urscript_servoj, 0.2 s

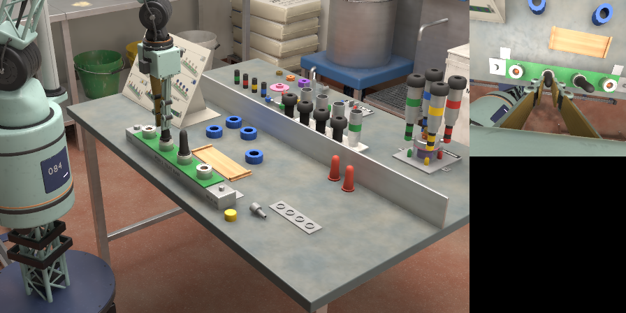R joints -20 20 142 1 17 -41, 453 155 151, 0 0 -100, 87 -49 0, 21. Torso joints 123. Base. Camera 1355 -1316 939, -36 80 -47, 91 41 0
servoj([-0.3481, 0.3547, 2.4851, 0.0105, 0.3033, -0.7220])
rq_move(225)
set_torso([0.123])
set_base([0.000, 0.000, 0.0000])

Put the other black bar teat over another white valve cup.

servoj([-0.3471, 0.3601, 2.4860, 0.0105, 0.2979, -0.7232])
rq_move(227)
set_base([0.000, 0.000, -0.0001])
